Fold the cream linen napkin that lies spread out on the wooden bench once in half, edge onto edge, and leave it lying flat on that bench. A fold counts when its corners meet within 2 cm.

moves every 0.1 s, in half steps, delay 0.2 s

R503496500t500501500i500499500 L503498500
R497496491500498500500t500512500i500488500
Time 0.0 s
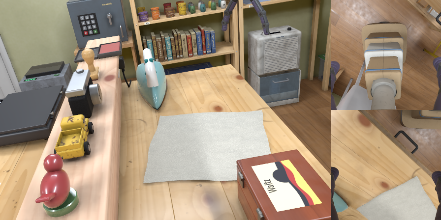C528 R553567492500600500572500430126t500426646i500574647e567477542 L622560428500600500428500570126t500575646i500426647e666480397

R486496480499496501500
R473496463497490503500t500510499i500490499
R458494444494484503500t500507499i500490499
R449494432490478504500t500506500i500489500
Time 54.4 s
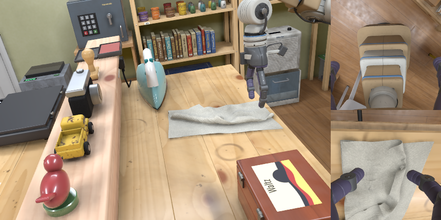C528 R550605448499599485512485402058t500462646i500537647e556528512 L622603428500600500428500570126t500575646i500426647e663526395

R477498508501464507500t500512500i500487500
R479498507501462507500t500508498i500488497
R481498507501462507500t500504500i500496500
R483498505501464507500t500508497i500489496
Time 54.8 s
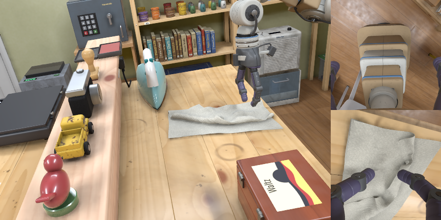C528 R545606449499599485534487407027t500478646i500522647e557526512 L622603428500600500428500570126t500575646i500426647e663526395

R483498505501464507500t500517493i500477489
R484498507501464507500t500503499i500495499
R484500507501464507500t500494503i500508504e497506494
R486498505501464507500t500492504i500511505e496508493
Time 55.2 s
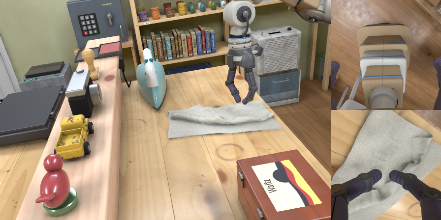C528 R541606450498599486556489418009t500486644i500512645e557525512 L622603428500600500428500570126t500575646i500426647e663526395

R486500505503464506500
R486498505503464506500
R486498505501464507500
R486498505501464507500
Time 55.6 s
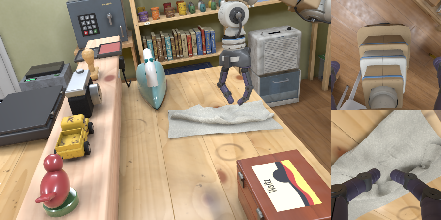C528 R537606452497599486578493438014t500484646i500514646e557526512 L622603428500600500428500570126t500575646i500426647e663526395

R486498505501462507500
R486498505503464506500
R484498504503464506500
R484498504501464507500
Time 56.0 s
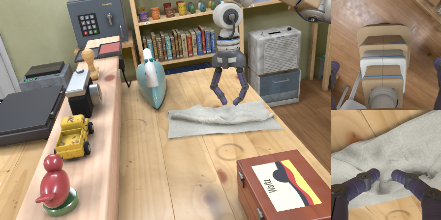C528 R533607453497599487593498462015t500484646i500515646e558525512 L622603428500600500428500570126t500575646i500426647e663526395

R483498505501464507500
R484498507503464506500
R483498508503464506500
R481500507501464507500
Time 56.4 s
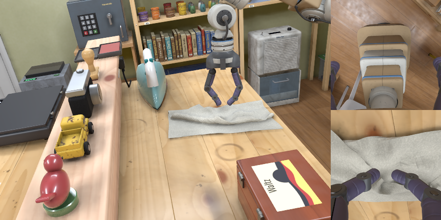C528 R529607453496599487599502485015t500484646i500515646e558524511 L622603428500600500428500570126t500575646i500426647e663526395

R479502507501464507500
R479504507503466506500
R486506505501474504500
R494508503501482504500
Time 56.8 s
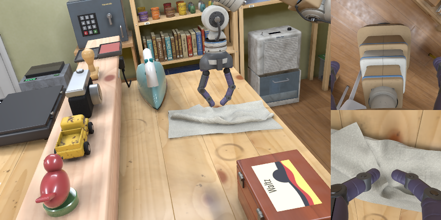C528 R524608455495599487598507516015t500484646i500515646e559524509 L622603428500600500428500570126t500575646i500426647e663526395

R500504503501492501500
hold
hold
R503506497504500499500t500498500i500503500e489524486
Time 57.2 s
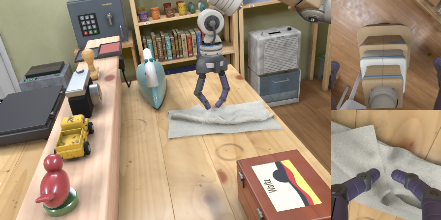C528 R521610456495599488595508530015t500484646i500515646e559524508 L622603428500600500428500570126t500575646i500426647e663526395

R503516497507500496500e482540473
R501522499507500496500e482544473
R503518500507500496500t500499500e486538474
R504510502t500499500e492526483
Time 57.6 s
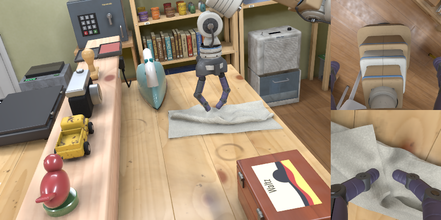C528 R521612456497600491595506531018t500482646i500517646e557528506 L622603428500600500428500570126t500575646i500426647e663526395

R504504502t500497500i500503500
R503502503
R498502504t500494500i500507501
R496502504t500493500i500507501
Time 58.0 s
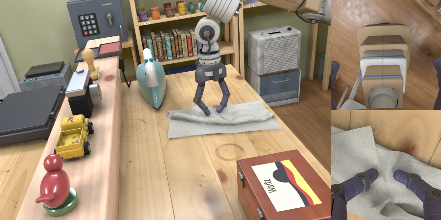C528 R521614456499600494595503531020t500482646i500518646e555533503 L622603428500600500428500570126t500575646i500426647e663526395

R497502506501500499500t500491500i500510501
R497500506t500492500i500510501e496514490
R497500506t500491500i500513501
R497502506i500512502
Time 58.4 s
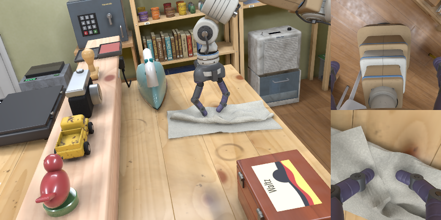C528 R520615456499600494595502531031t500475646i500522645e555534503 L622603428500600500428500570126t500575646i500426647e663526395

R497500506t500492500i500514501
R497500506500500500500i500513502e497512489
R497502506t500497500i500514501e495518489
R497502506t500501500i500511501e496514490
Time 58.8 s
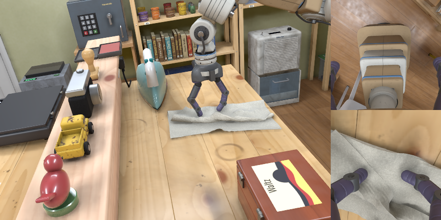C528 R519615457500600494595502531049t500465646i500531646e554535502 L622603428500600500428500570126t500575646i500426647e663525395

R497502506t500501500i500507501e496514490
R497502503i500501501e496516490
R496502504501500501500t500497501i500501501e497516489
R494502506t500496501e497516489
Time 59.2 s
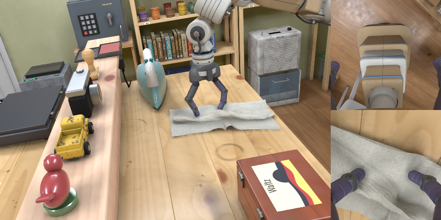C528 R517614458501600494595501531060t500463646i500539646e554537501 L622603428500600500428500570126t500575646i500426647e663526395

R497502506t500494500i500503500e496518490
R497502506t500494500e497512494
R497502506t500492500i500506501
R494502506t500493500i500506501
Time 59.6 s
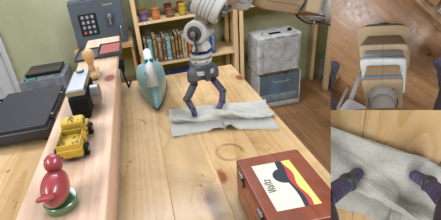C528 R516614458501600494595501531065t500460646i500541646e553540500 L622603428500600500428500570126t500575646i500426647e663526395

R494502506t500492500i500508501
R497502506t500496500i500508501
R497500506t500497500i500509500
R497494503497500503500t500499500i500509500
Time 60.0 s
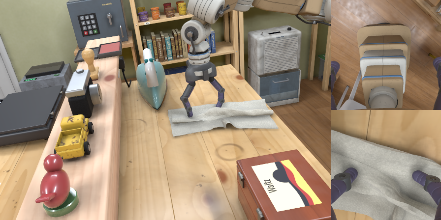C528 R515615459501600494595500531078t500451646i500546646e553540499 L622603428500600500428500570126t500575646i500426647e663526395

R497484500496500504500t500498500i500509500
R499466499491500508500i500504500
R503456500487500510500i500498500
R506460503487500510500i500496500e500476552
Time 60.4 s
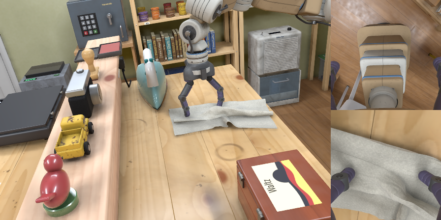C528 R513614460501600493595502530090t500448646i500555647e553540500 L622603428500600500428500570126t500575646i500426647e663526395

R506468503488500508500i500496500
R504480502493500504500
hold
R504496499
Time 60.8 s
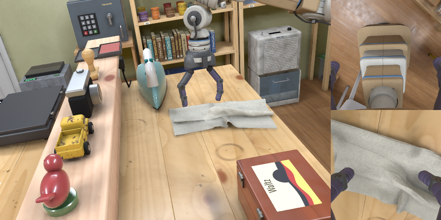C528 R513606460494599485595510530090t500447646i500554647e553535511 L622603428500600500428500570126t500575646i500426647e663525395

hold
Rt500503500i500495500
R508494503500506500500
R513494502497514500500t500503500i500495500
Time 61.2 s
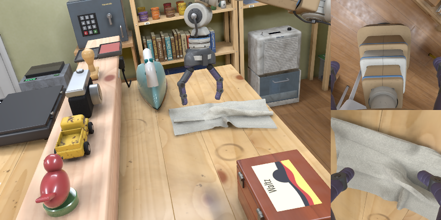C528 R513605459494598483595511530089t500447646i500552647e553535512 L622603428500600500428500570126t500575646i500426647e663525395

R518492502497524500500t500503500i500495500e504490516
R521490502499530501500i500495500e507486516
R523490501497534503500t500502500i500495500e505488517
R521492499494534503500t500503500i500495500e504490518
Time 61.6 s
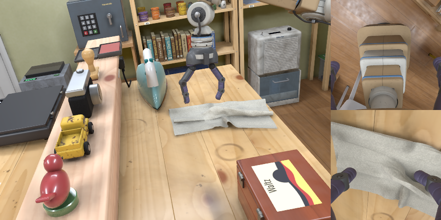C528 R515604460492598483597512520079t500451646i500547647e553534515 L622603428500600500428500570126t500575646i500426647e663526395

R520494500493534504500t500503500i500495500e505488517
R518494502494534506500t500503500i500495500e507488513
R517492500494532506500t500503500i500495500e507488510
R517494500493532504500t500504500i500495500e507488510
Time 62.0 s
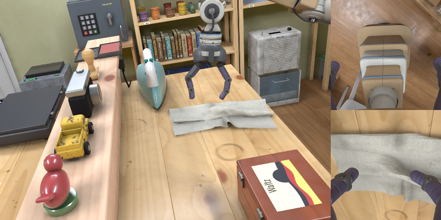C528 R518603459486597482599514498072t500454646i500542647e554531520 L622603428500600500428500570126t500575646i500426647e663525395

R517496500491532505500t500505500i500495500e507488510
R517496500491532505500t500505500i500495500
R517496500490532504500t500505500i500495500
R517496500489532505500t500505500i500495500
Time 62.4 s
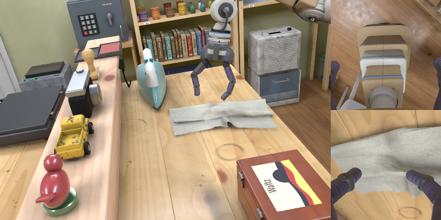C528 R521603460476595482594517470060t500459646i500536647e556528523 L622603428500600500428500570126t500575646i500426647e663526395

R516496499489532505500t500505500i500495500
R516496499489532505500t500505500i500495500
R517498500489532505500t500505500i500495500
R518498499487530507500t500505500i500495500
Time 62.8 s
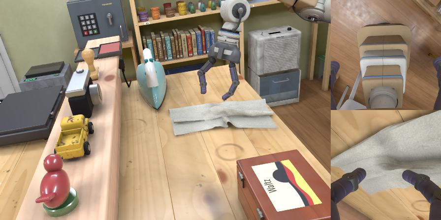C528 R524603460468593481583517447049t500465646i500530647e556528525 L622603428500600500428500570126t500575646i500426647e663526395

R517498498486530505500t500505500i500495500e507488493
R516500499486530505500t500505500i500495500e507486490
R517500500486530505500t500505500i500495500
R518500499484530504500t500505500i500495500
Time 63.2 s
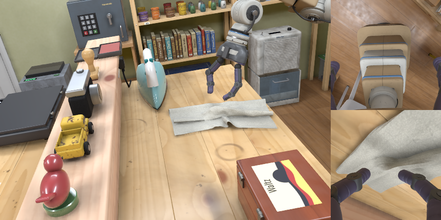C528 R527603459460589480568515428037t500471646i500524647e557526524 L622603428500600500428500570126t500575646i500426647e663526395

R518502499483530502500t500505500i500495500
R520502498483530502500t500505500i500495500
R521502496483530502500t500505500i500495500
R521502496483528500500t500505500i500495500
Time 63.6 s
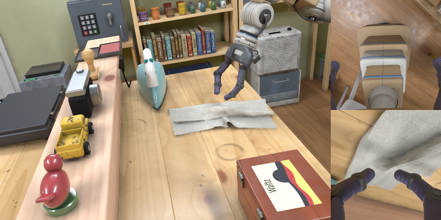C528 R530603459452586480549507413025t500477646i500519647e558524522 L622603428500600500428500570126t500575646i500426647e663526395

R518502499487522498500t500505500i500495500
R514502500492514500500t500505500i500495500
R507506499t500505500
R501512499t500501499i500498499
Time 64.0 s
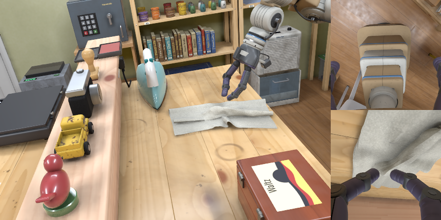C528 R533604458448583480531497405013t500484646i500513647e559523518 L622603428500600500428500570126t500575646i500426647e663526395

R497522497t500506497i500490496
R492528494t500501500i500499500
R483524488t500506498i500493497
R476514484t500510496i500486493
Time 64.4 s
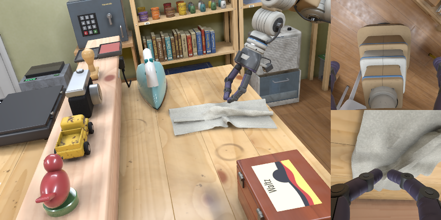C528 R533608458448583480529495404003t500488645i500508646e558524516 L622603428500600500428500570126t500575646i500426647e663526395

R471506481t500500501i500504501
R471502481
R469498485i500505502e490518498
R465498489
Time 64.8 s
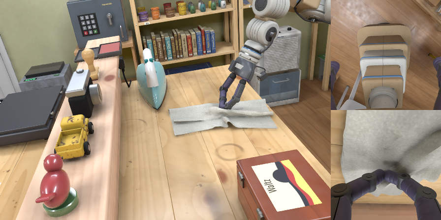C528 R528612455448583480529495404000t500492645i500504644e556528514 L622603428500600500428500570126t500575646i500426647e663526395

R463496493
R466496494
R476496495
R484496498
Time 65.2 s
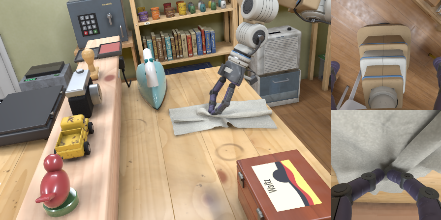C528 R520613452448583480529495404003t500490646i500509646e555531513 L622603428500600500428500570126t500575646i500426647e663526395

R496496498
hold
hold
hold
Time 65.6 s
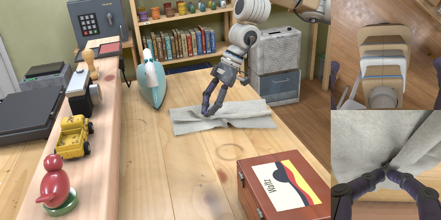C528 R516613451448583480529495404003t500490646i500509646e554531514 L622603428500600500428500570126t500575646i500426647e663526395

R504490504
R505482509500498500500
R505476514503488500500
R505476517506476500500
R501482518504470499500
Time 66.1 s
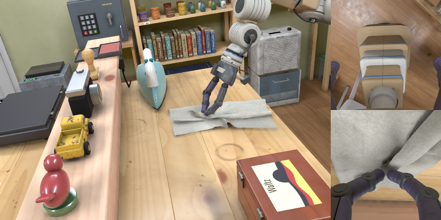C528 R516611452448583480529495405003t500490646i500509646e554531515 L622603428500600500428500570126t500575646i500426647e663526395

R497488517503468497500
R494492517503468497500
R494494517501468499500
R494494517499468499500
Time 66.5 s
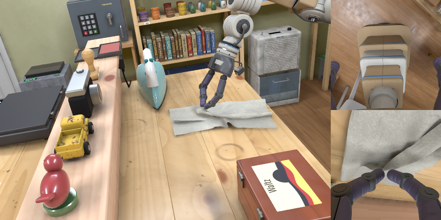C528 R516608456454584472548498412003t500490646i500509646e554531526 L622603428500600500428500570126t500575646i500426647e663526395

R493494515497466500500
R490498515499466501500
R490498515499468501500
R490498515497468503500
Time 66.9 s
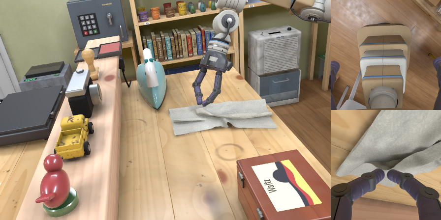C528 R514608459463584462568497427003t500490646i500509646e555536537 L622603428500600500428500570126t500575646i500426647e663526395

R487500515497468506500
R490500512500476506500
R493498510501486504500
R498496504501494504500
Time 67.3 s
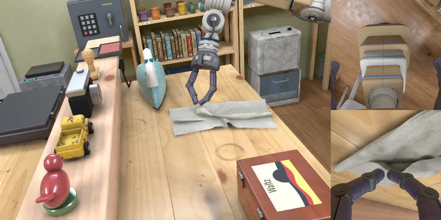C528 R511608462471583452584497445003t500490646i500509646e555541544 L622603428500600500428500570126t500575646i500426647e663526395

hold
hold
hold
R513498502
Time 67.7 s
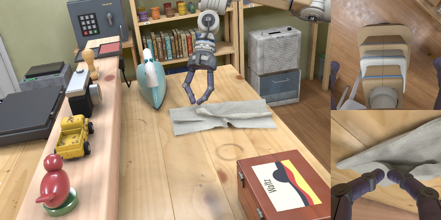C528 R510608463473583451587500451003t500490646i500509646e556541545 L622603428500600500428500570126t500575646i500426647e663526394

R524502502499498501500
R531514498498496504500e498524513
R529522489497496506500e496522504
R511520473
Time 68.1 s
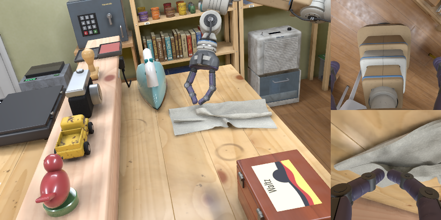C528 R512609463472582451587500451003t500490646i500509646e556542547 L622603428500600500428500570126t500575646i500426647e663526395

R491510459
R481502451
R480496453
R485494464
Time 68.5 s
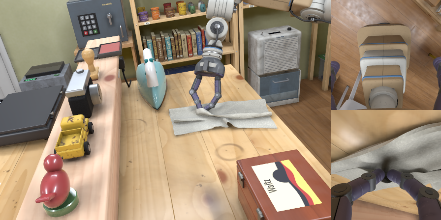C528 R513613458471581449588502453003t500490646i500509646e554543543 L622603428500600500428500570126t500575646i500426647e663526395

R492494477
R499496490
R502496496
hold
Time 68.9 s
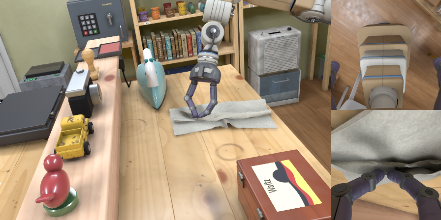C528 R510613450472581449588502453003t500490646i500509646e552541534 L622603428500600500428500570126t500575646i500426647e663526395

hold
R506488506
R508482512499502499500t500494500i500507500
R510476516497518489500t500486500i500514500
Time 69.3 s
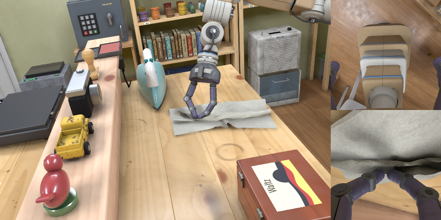C528 R509613449471581449588502453003t500490646i500509646e552540534 L622603428500600500428500570126t500575646i500426647e663526395

R507474516494536476500
R503476511495548469500
R498480507498554466500
R496484504499554467500
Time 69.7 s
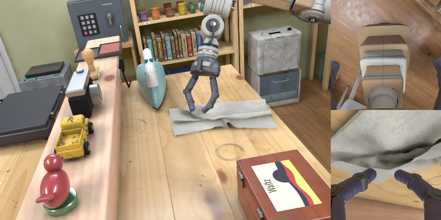C528 R510609452472583451578490438027t500477646i500521646e553539536 L622603428500600500428500570126t500575646i500426647e663526395

R493486504501554469500
R491486505501556469500
R493486504502556470500
R491490503503556475500
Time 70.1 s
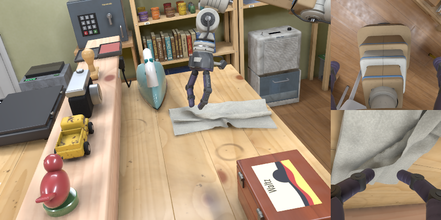C528 R509606454475588460548476416030t500476646i500523646e553535529 L622603428500600500428500570126t500575646i500426647e663526395

R490492504505558476500
R490494504503560477500e499504441
R487496504503558480500
R487498504503560480500
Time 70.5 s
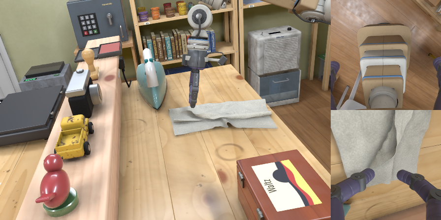C528 R506605455480594473497472404030t500476646i500523646e553533519 L622603428500600500428500570126t500575646i500426647e663526395

R487496504502556484500
R489496505502544490500e507502455
R491498505500528494500e506500472
R497496503
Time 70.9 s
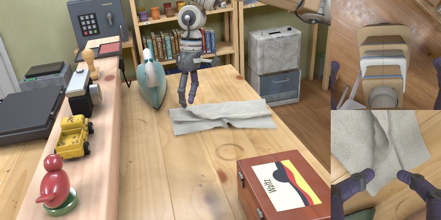C528 R503605456484597482454477414030t500476646i500523646e554534507 L622603428500600500428500570126t500575646i500426647e663526395

R501496501500502500500
hold
hold
hold
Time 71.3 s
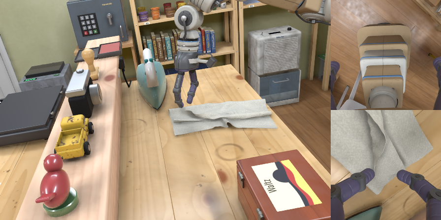C528 R501605456484597484446478419030t500476646i500523646e555533504 L622603428500600500428500570126t500575646i500426647e663526395

hold
R507498502
hold
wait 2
R510504499503500497500t500503499i500496499e495524477
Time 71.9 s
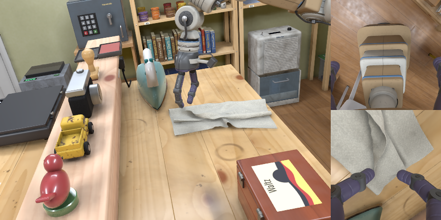C528 R501605456484597484446478419030t500476646i500523646e555533504 L622603428500600500428500570126t500575646i500426647e663526395

R518514502506500494500t500513496i500482494e488548467
R522524506507500493500t500504499i500494499
R521526508t500514495i500480492
R514518503t500500501i500499501
